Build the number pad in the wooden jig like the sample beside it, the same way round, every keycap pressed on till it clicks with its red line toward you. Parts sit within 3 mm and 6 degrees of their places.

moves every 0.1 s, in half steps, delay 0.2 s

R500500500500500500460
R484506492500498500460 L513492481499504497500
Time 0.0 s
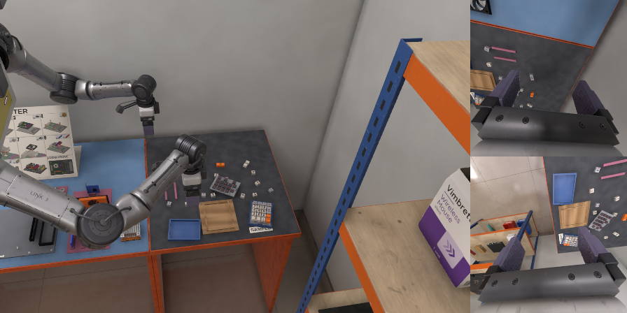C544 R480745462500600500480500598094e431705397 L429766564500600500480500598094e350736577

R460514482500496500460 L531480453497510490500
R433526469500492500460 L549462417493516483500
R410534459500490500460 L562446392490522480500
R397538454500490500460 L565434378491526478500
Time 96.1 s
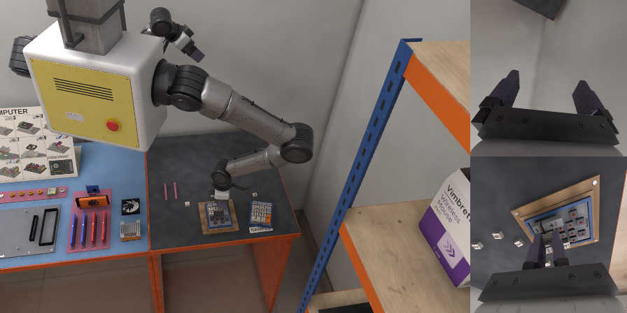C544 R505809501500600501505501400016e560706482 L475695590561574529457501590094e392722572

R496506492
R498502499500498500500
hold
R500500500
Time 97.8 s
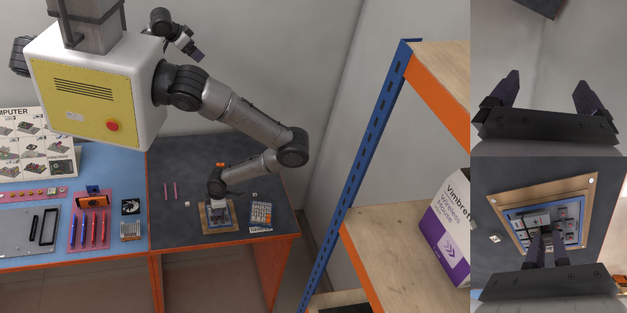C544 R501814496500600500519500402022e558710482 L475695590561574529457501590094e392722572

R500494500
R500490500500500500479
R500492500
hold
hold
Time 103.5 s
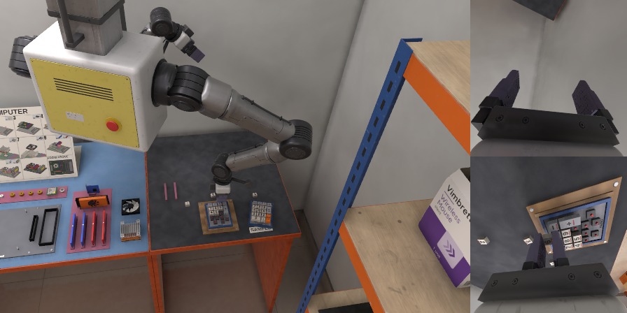C544 R506809505500600500512500401016e561705484 L475695590561574529457501590094e392722572

R501508479
R500506494500498500500
hold
R500500500
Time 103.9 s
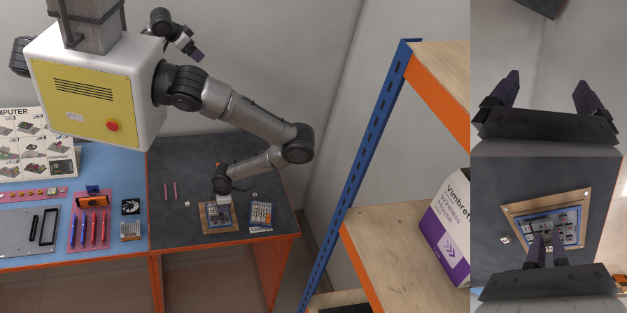C544 R506810497500600500518500402016e561705481 L475695590561574529457501590094e392722572

hold
R500502500
R500510500
R500516500
R500516500
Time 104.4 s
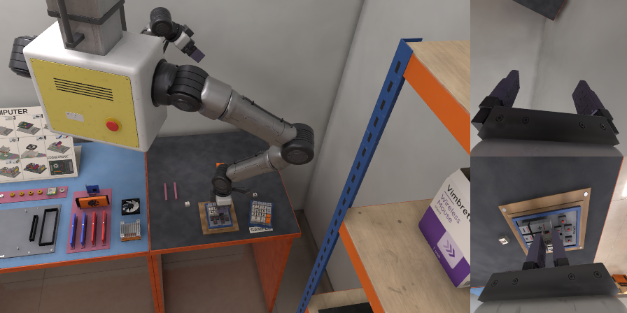C544 R506811497500600500519500402016e560706481 L475695590561574529457501590094e392722572

R500512500
R500508500
R500504500500500500510
R500502500500500500506
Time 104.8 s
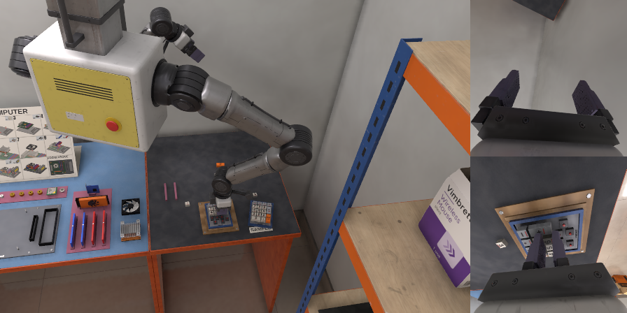C544 R506814497500600500519500402016e559707481 L475695590561574529457501590094e392722572

hold
hold
R500500500
R500494500
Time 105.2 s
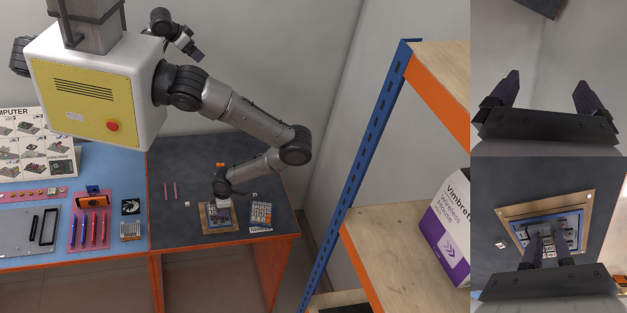C544 R506814497500600500519500402025e559708482 L475695590561574529457501590094e392722572

R500490500500500500479
R502492501
hold
hold
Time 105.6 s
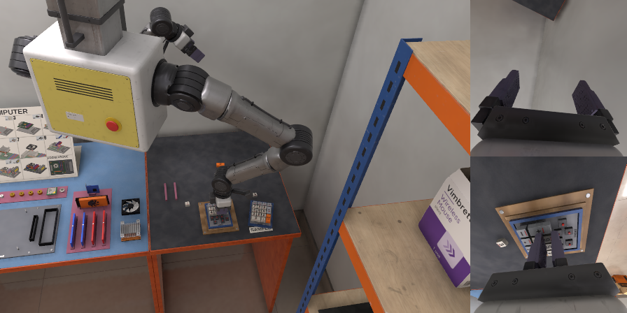C544 R506813497500600500519500402009e560707481 L475695590561574529457501590094e392722572

hold
R500506500
R500514500
R498520499
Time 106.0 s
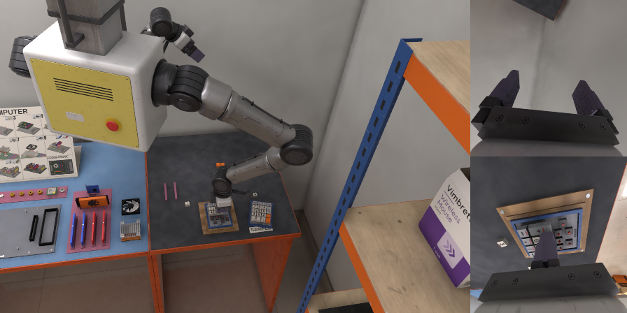C544 R506813497500600500519500402000e560707481 L475695590561574529457501590094e392722572

R498522499
R500522500
hold
hold
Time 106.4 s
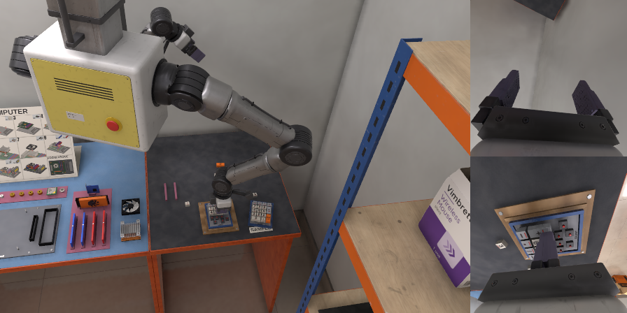C544 R506814497500600501519501402000e559708481 L475695590561574529457501590094e392722572

hold
R498502499
R501482503498500499525
R518476517500498500500
R542482533500496500500
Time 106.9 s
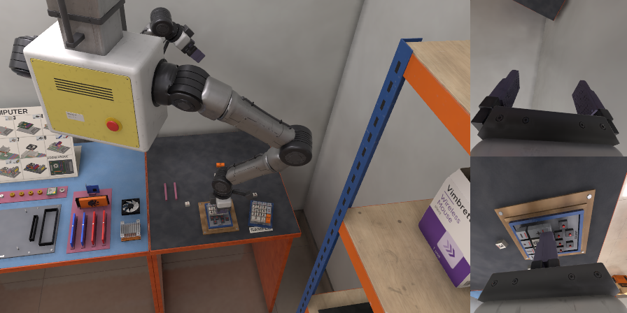C544 R506814497500600500519500402000e559708481 L475695590561574529457501590094e392722572

R559494550500496500500
R570498560500496500500
R577498564500494500500
R579500565500494500500e511472529
